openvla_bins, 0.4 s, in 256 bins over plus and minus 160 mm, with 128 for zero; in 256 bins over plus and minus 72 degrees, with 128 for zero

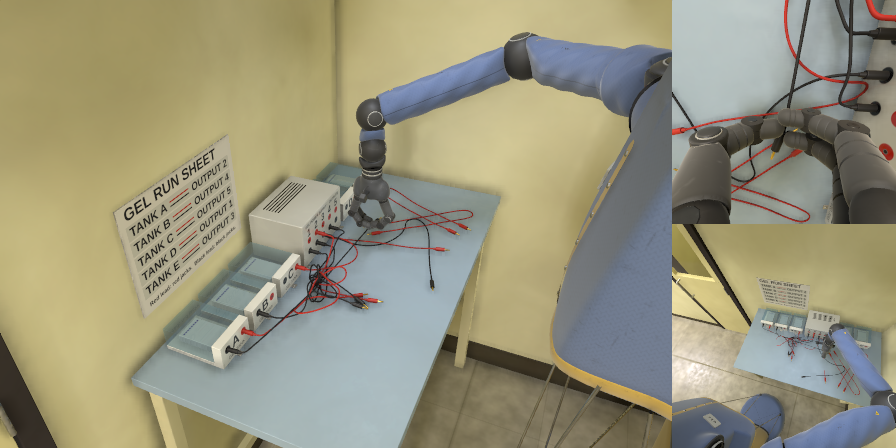R 107 6 1689, 2 83 56, -90 -23 38, 0, tips 0 -11 159, 15 2 158, -15 11 160. Base. Camera 1016, -2 -83 -55

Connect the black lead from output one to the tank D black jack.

135 116 147 128 130 130 0 128 128 128 128 128 128 128 128 128 128 128 128
